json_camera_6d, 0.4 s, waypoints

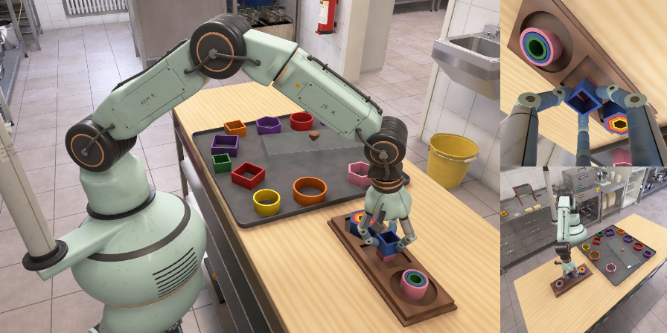R 303 158 898, 21 81 55, -53 -38 76, 43, tips 0 -29 146, 25 15 146, -26 15 146. Base. Camera 705, -1 -83 -56
{"arm": {"position": [0.303, 0.158, 0.898], "rotation": [-0.820, 0.448, -0.355, -0.533, -0.376, 0.758], "gripper": 0.043, "thumb": [0.000, -0.029, 0.146], "index": [0.025, 0.015, 0.146], "middle": [-0.026, 0.015, 0.146]}, "base": [0.000, 0.000, 0.000]}

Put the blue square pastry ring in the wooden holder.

{"arm": {"position": [0.303, 0.177, 0.912], "rotation": [-0.814, 0.453, -0.363, -0.543, -0.372, 0.753], "gripper": 0.029, "thumb": [0.000, -0.026, 0.145], "index": [0.021, 0.013, 0.145], "middle": [-0.022, 0.013, 0.145]}, "base": [0.000, 0.000, 0.000]}
